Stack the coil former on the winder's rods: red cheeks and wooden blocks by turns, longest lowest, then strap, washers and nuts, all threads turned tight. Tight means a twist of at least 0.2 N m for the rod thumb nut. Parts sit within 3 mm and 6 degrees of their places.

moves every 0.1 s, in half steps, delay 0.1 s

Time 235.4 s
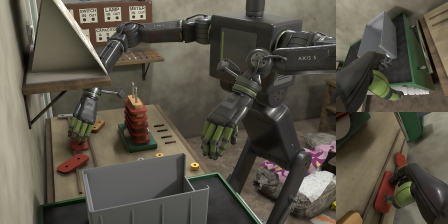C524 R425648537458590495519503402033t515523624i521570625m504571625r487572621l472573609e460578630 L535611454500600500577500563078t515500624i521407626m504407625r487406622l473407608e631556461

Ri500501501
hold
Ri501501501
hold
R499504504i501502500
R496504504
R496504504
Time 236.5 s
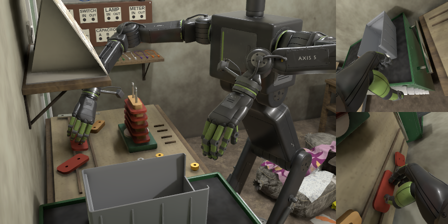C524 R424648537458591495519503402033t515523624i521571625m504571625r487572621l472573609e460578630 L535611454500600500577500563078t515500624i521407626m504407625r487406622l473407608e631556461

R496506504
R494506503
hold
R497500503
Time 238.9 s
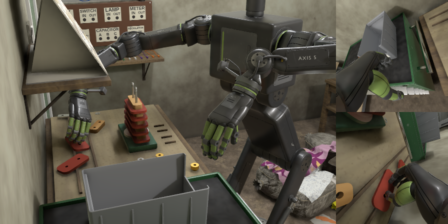C524 R420649536466591477556500417021t516532623i521568625m504568625r487564621l472567609e461588626 L535611454500600500577500563078t515500624i521407626m504407625r487406622l473407608e631556461

R494504500503478500500
R494504500503478500500t499495501
R496504502503482500500
R497506503500486500500t498494501i501502500m500502500r500507500l500507500
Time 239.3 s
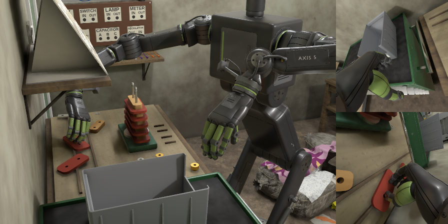C524 R419648536470592474569502428022t516531623i520567625m504569625r487564621l472567609e462589619 L535611454500600500577500563078t515500624i521407626m504407625r487406622l473407608e631556461

R499506501500488500500
R499506501500490500500t499494501i501503501
R499506501500490500500
R497506503500490500500
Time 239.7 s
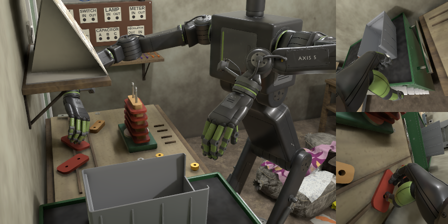C524 R419648536472591471574502433025t516529623i521567625m504570625r487571621l472573609e462589616 L535611454500600500577500563078t515500624i521407626m504407625r487406622l473407608e631556461

R497506503501492501500
R500504503
R500494503
R500484503
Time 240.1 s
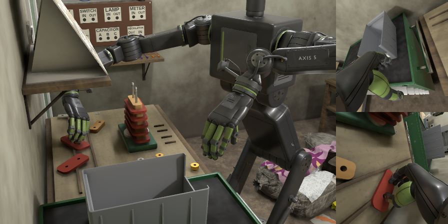C524 R419648536472591471576502436028t516526624i521569625m504571625r487571621l472573609e462589615 L535611454500600500577500563078t515500624i521407626m504407625r487406622l473407608e631556461

R501482501
Rt499498500i500501500
hold
hold
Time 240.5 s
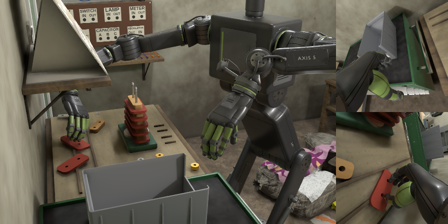C524 R419646536472591471577502436032t515524624i521570625m504571625r487571621l472573609e462588616 L535611454500600500577500563078t515500624i521407626m504407625r487406622l473407608e631556461

R500492503501512496500t500493500i500506500m500506500r500506500l500506500e496490502
R499486501503524494500t500484500i500516500m500516500r500515500l501513500
R499488504503530494500i500514500r500515500
R500494503503530494500t500490500
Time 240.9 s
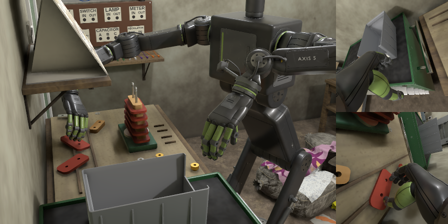C524 R418644536472593476567501426058t515511624i521584626m504583625r487584621l473585610e461586619 L535611454500600500577500563078t515500624i521407626m504407625r487406622l473407608e631556461

R500498503501530493500l500503500
R500498503501530493500l500503500
R499498504501532493500
R499498504500534494500
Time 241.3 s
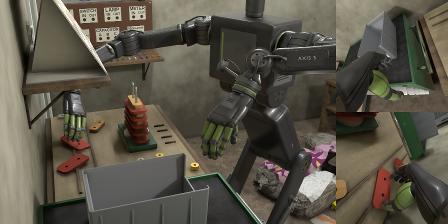C524 R418645537472595484548499412064t515507624i521586625m504586625r487587621l473589609e461585623 L535611454500600500577500563078t515500624i521407626m504407625r487406622l473407608e631556461

R499496504498534493500e498484514
R499496504500534492500
R497496503500536492500
R497498503500538492500
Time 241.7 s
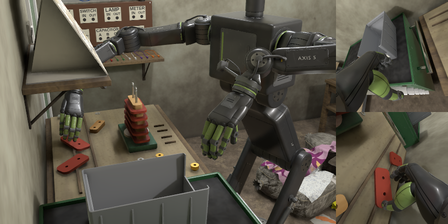C524 R417645537474596490527497404064t515507624i521586625m504586625r487587621l473589609e460582626 L535611454500600500577500563078t515500624i521407626m504407625r487406622l473407608e631556461

R497498506498538493500
R497498506497538492500
R499498504497538492500
R496496504497538492500
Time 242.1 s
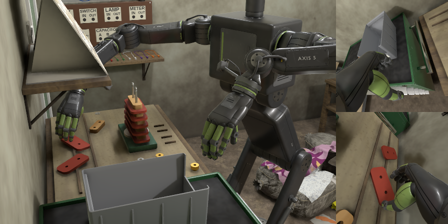C524 R416645538478597495498495400064t515507624i521586625m504586625r487587621l473589609e460579628 L535611454500600500577500563078t515500624i521407626m504407625r487406622l473407608e631556461

R499496504495536493500e499474499
R499496504495536493500
R499496504494536495500
R497496506494534495500
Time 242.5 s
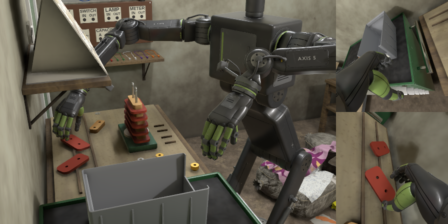C524 R416644539482598497469492405064t515507624i521586625m504586625r487587621l473589609e460573628 L535611454500600500577500563078t515500624i521407626m504407625r487406622l473407608e631556461

R497496506494534495500
R497498506494532495500
R499496504494530495500
R499496504494530495500
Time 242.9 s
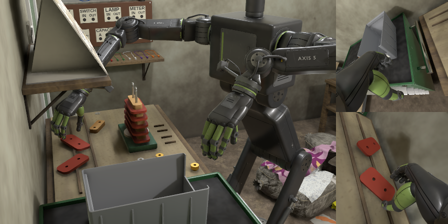C524 R415644540486599497447490416064t515507624i521586625m504586625r487587621l473589609e460573629 L535611454500600500577500563078t515500624i521407626m504407625r487406622l473407608e631556461

R499496504494530497500
R499496504494528497500
R500496503496516499500e498496493
hold
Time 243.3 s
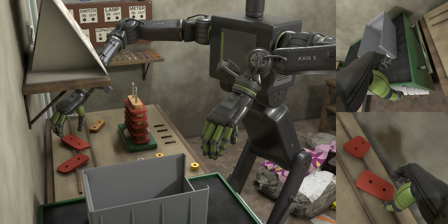C524 R415644540487599496433488427064t515507624i521586625m504586625r487587621l473589609e460574629 L535611454500600500577500563078t515500624i521407626m504407625r487406622l473407608e631556461

hold
R501498501500500500500
R503500500
R506512497500496497500
R511522494500490497500
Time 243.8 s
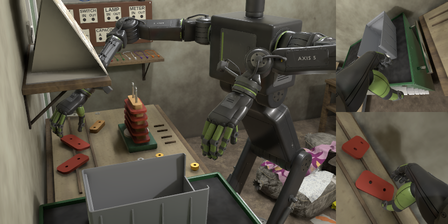C524 R415645540488599496433488426064t515507624i521586625m504586625r487587621l473589609e460573628 L535611454500600500577500563078t515500624i521407626m504407625r487406622l473407608e631556461

R508528497
R504526498
R501514501
R501502501
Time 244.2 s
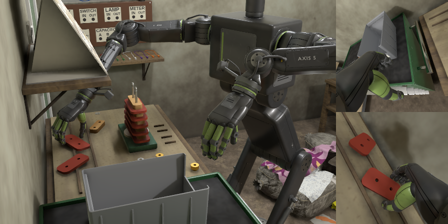C524 R416650539488599495436489424064t515507624i521586625m504586625r487587621l473589609e460576627 L535611454500600500577500563078t515500624i521407626m504407625r487406622l473407608e631556461

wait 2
Rt500506500i500495500m500495500r500495500l500497500
Rl500491500
Rt500506500i500495500m500495500r500495500
Rt500505500i500495500m500495500r500495500
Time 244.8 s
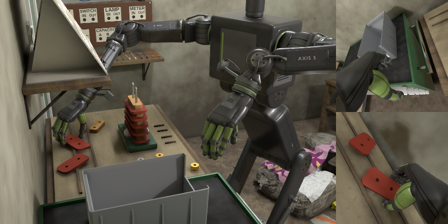C524 R416650539488599495436489424055t515512624i521582625m504582625r487583621l473581611e460576627 L535611454500600500577500563078t515500624i521407626m504407625r487406622l473407608e631556461

Rt500499500i500499500m500495500r500495500
Rt501509500i500496500m500499500r500495500l499499500
Rt502530494i499486498m500495499
Rt504547485i499477495m500490497
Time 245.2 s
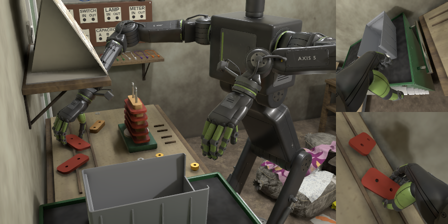C524 R416650539488599495435489424052t515513624i521580626m504580625r487578621l472579610e460576627 L535611454500600500577500563078t515500624i521407626m504407625r487406622l473407608e631556461

Rt504549482i499473494m500487497r501493499
Rt504547483i500471493m500484496l500497500
Rt503542486i500473494m500485497r501493499
Rt501536490i500478496m500488498
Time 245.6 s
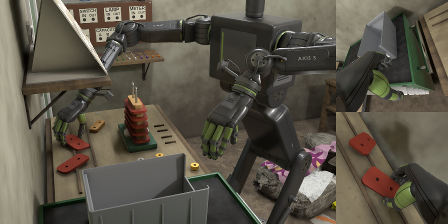C524 R416650539488599495436489424049t516516624i521580625m504580625r487578621l472577610e460576627 L535611454500600500577500563078t515500624i521407626m504407625r487406622l473407608e631556461

Rt500528493i499483497m501491498r500496500
Rt500524495i499485498m501492499r500497500l501508500
hold
Ri500485498
Rm500492498
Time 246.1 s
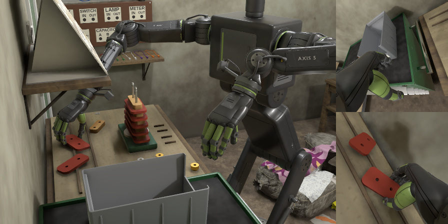C524 R416650539488599495436489424050t516515624i521580625m504580626r487578622l473583610e460576627 L535611454500600500577500563078t515500624i521407626m504407625r487406622l473407608e631556461

hold
hold
Rt500525495
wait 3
R503482503
R509464505500502500500
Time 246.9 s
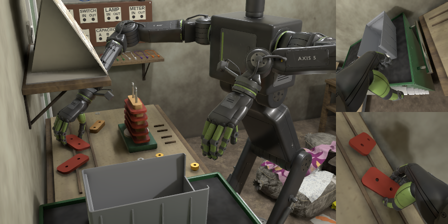C524 R416650539488599495436489424050t516515624i521580625m504580625r487578622l473584610e460576627 L535611454500600500577500563078t515500624i521407626m504407625r487406622l473407608e631556461

R522446509501506499500
R537434512501510496500
R555426517501516496500
R565424521501520496500e506464527
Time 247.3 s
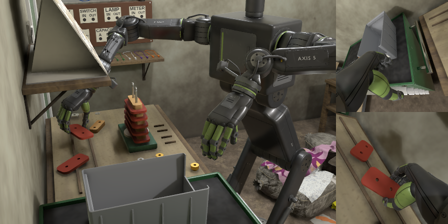C524 R422639541490599497431491428050t516515624i521580625m504580625r487578622l473584610e460572631 L535611454500600500577500563078t515500624i521407626m504407625r487406622l473407608e631557461

R569420522501522496500e507460522
R571420523501524496500
R569418522501524496500
R568418521501522496500
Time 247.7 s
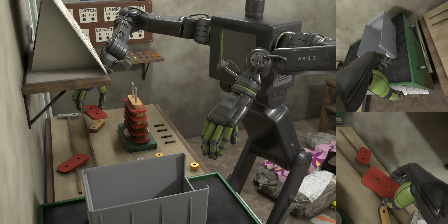C524 R438620546492600498419493442050t516515624i521580625m504580625r487578622l473584610e462562637 L535611454500600500577500563078t515500624i521407626m504407625r487406622l473407608e631557461

R568418521501522493500
R568420521501522493500e507456493
R566424519503522494500e507452490
R560432517501520496500
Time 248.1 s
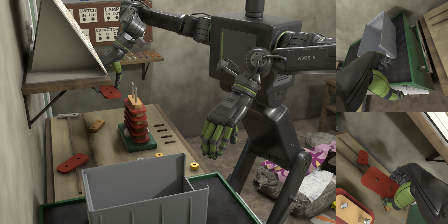C524 R453603550496600500410496456050t516515624i521580625m504580625r487578622l473584610e464554637 L535611454500600500577500563078t515500624i521407626m504407625r487406622l473407608e631556461

R550450516500518494500
R540466512500514494500
R526490510501508496500
R516508506501504499500
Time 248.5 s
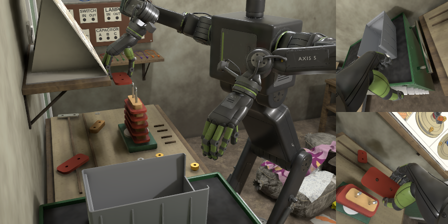C524 R461596552499600500406499466050t516515624i521580625m504580625r487578622l473584610e465549635 L535611454500600500577500563078t515500624i521407626m504407625r487406622l473407608e631557461

R507510504
hold
hold
R511498502
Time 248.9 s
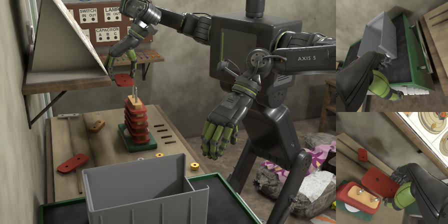C524 R462598553499600500406500467050t516515624i521580625m504580625r487578622l473584610e464550635 L535611454500600500577500563078t515500624i521407626m504407625r487406622l473407608e631557461

R521500500
R531502498499498499500
R534504498
R530506500
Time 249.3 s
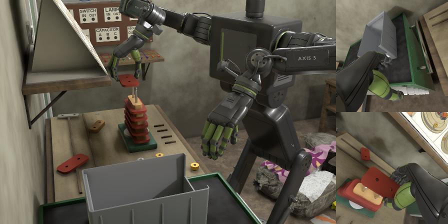C524 R468598552500600500406500466050t516515624i521580625m504580625r487578622l473584610e464549633 L535611454500600500577500563078t515500624i521407626m504407625r487406622l473407608e631557461

R521508500
R513508501
R507508501
R503508503
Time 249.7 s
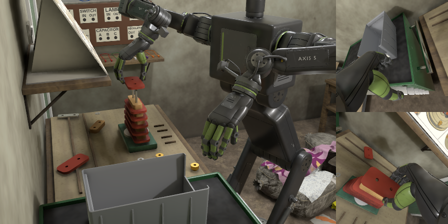C524 R471600552500600500406500466050t516515624i521580625m504580625r487578622l473584610e464549631 L535611454500600500577500563078t515500624i521407626m504407625r487406622l473407608e631557461

R502508504
R500510503500498500500
R500512503
R501516501500500500500e498502496
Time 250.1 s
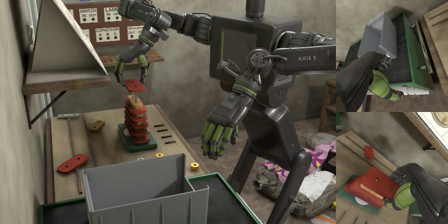C524 R471603552500600500406500465050t516515624i521580625m504580625r487578622l473584610e464551631 L535611454500600500577500563078t515500624i521407626m504407625r487406622l473407608e631557461

R501518501e498502496
R501512501
hold
hold
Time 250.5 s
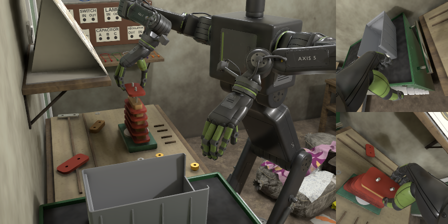C524 R471606552500600500406500465050t516515624i521580625m504580625r487578622l473584610e463551630 L535611454500600500577500563078t515500624i521407626m504407625r487406622l473407608e631556461

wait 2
R500506503
R500516503
R500528503
R501534501
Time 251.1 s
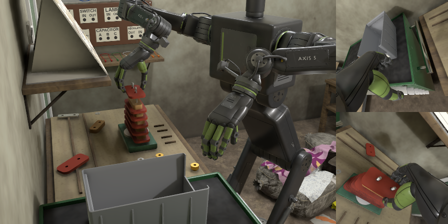C524 R471610552500600500406500465050t515515624i521580625m504580625r487578622l473584610e463553630 L535611454500600500577500563078t515500624i521407626m504407625r487406622l473407608e631556461

R503528503
R503518503
R500510503
hold
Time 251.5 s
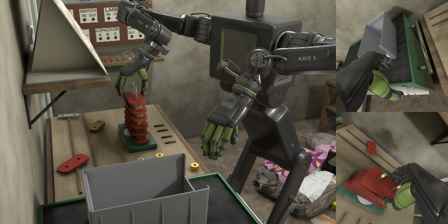C524 R471614552500600500406500465050t516515624i521580625m504580625r487578622l473584610e462555629 L535611454500600500577500563078t515500624i521407626m504407625r487406622l473407608e631556461

R500500503
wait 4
R500500503
hold
hold
Rt500513498i500493499m500496499r500498500
Rt500499500i500499500m500499500r500499500
Rt500498500i500502500m500502500r500502500l500502500
Rt500496500i500504500m500504500r500505500l500505500
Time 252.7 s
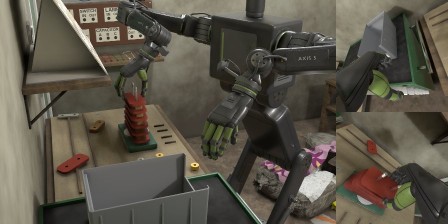C524 R471615552500600500406500465053t516513624i521581625m504580625r487578622l473584610e462556629 L535611454500600500577500563078t515500624i521407626m504407625r487406622l473407608e631556461

R502500504t500492500i500508500m500509500r500510500l500505499
Rt500493500m500506500r500508500l500502500
Rt500497500i500502500m500502500
Rl499502499
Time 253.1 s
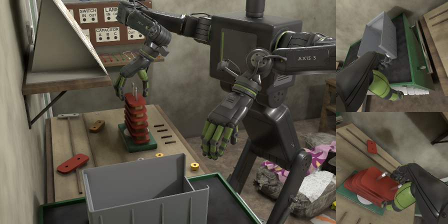C524 R471615552500600500406500465067t516505624i521588626m504588625r487587622l473587610e462556630 L535611454500600500577500563078t515500624i521407626m504407625r487406622l473407608e631556461

Rm500499500
hold
hold
Rl499504499
R500488506
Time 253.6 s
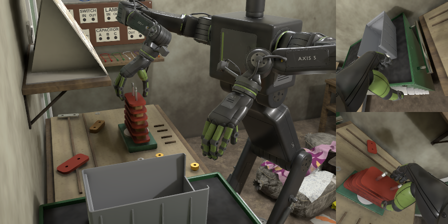C524 R471615552500600500406500465066t515506624i521587625m504587625r487588622l473586610e462556630 L535611454500600500577500563078t515500624i521407626m504407625r487406622l473407608e631556461

R498472511
R494456513500496500500l500501500
R492444506500492500500e510474522
R491444492500486500500
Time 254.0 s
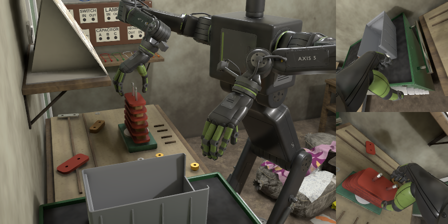C524 R470610553500600500407500464066t515506624i521587625m504587625r487588622l472590609e463554632 L535611454500600500577500563078t515500624i521407626m504407625r487406622l473407608e631556461

R493448472500478500500
R492454458500472500500
R492460449500470500500
R492468452500474500500
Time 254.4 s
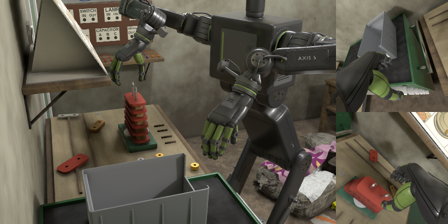C524 R468599548500600500413500451066t515506624i521587625m504587625r487588622l472589609e464550633 L535611454500600500577500563078t515500624i521407626m504407625r487406622l473407608e631556461

R494476462500480500500
R496486478497486500500
R498494493
hold
